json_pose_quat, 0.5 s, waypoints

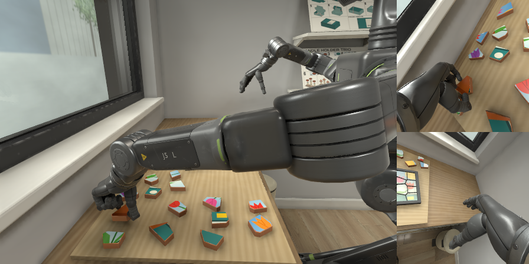R 394 -334 256, -1 0 -100, 97 -26 -1, 96, tips 15 -12 123, 21 106 124, 4 106 125, -13 107 122, -28 104 102. L 591 414 47, 0 0 -100, -96 28 0, 21, tips 17 -21 107, 17 -71 108, 7 -44 67, -10 -40 59, -21 -40 54. Base. Camera 254 754 395, 35 -88 -31, -93 -36 -3
{"right": {"position": [0.394, -0.334, 0.256], "rotation": [0.002, -0.794, -0.608, 0.003], "gripper": 0.096, "thumb": [0.015, -0.012, 0.123], "index": [0.021, 0.106, 0.124], "middle": [0.004, 0.106, 0.125], "ring": [-0.013, 0.107, 0.122], "little": [-0.028, 0.104, 0.102]}, "left": {"position": [0.591, 0.414, 0.047], "rotation": [0.001, -0.599, 0.801, 0.002], "gripper": 0.021, "thumb": [0.017, -0.021, 0.107], "index": [0.017, -0.071, 0.108], "middle": [0.007, -0.044, 0.067], "ring": [-0.010, -0.040, 0.059], "little": [-0.021, -0.040, 0.054]}, "base": [0.000, 0.000, 0.000]}

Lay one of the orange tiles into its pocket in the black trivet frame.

{"right": {"position": [0.394, -0.335, 0.256], "rotation": [0.002, -0.794, -0.608, 0.002]}, "left": {"position": [0.568, 0.306, 0.086], "rotation": [-0.001, -0.471, 0.882, 0.002], "gripper": 0.007, "thumb": [0.016, -0.025, 0.105], "index": [0.018, -0.065, 0.106], "middle": [0.007, -0.045, 0.063], "ring": [-0.011, -0.042, 0.056], "little": [-0.021, -0.041, 0.051]}}
